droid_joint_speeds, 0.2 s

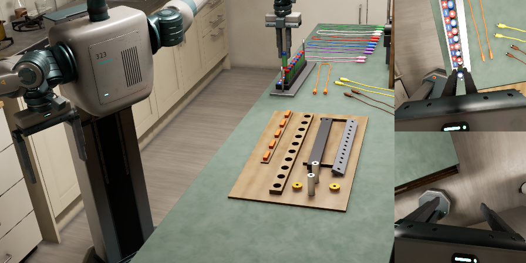R joints 125 70 -107 121 109 -98 51, 456 -392 268, 0 0 -100, 0 -100 0, 128. L joints 83 125 -81 116 -85 91 -72, 180 692 157, -1 0 -100, 89 45 -1, 20. Torso joints 701. Base. Camera 1668 -799 960, -73 50 -47, 61 78 -11

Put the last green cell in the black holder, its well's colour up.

[-0.01, 0.01, 0.00, 0.01, -0.01, 0.01, 0.00, 0.00, 0.09, -0.01, -0.35, 0.02, -0.17, -0.23, 0.01, 1.00, 0.006, 0.000, 0.000, 0.00]
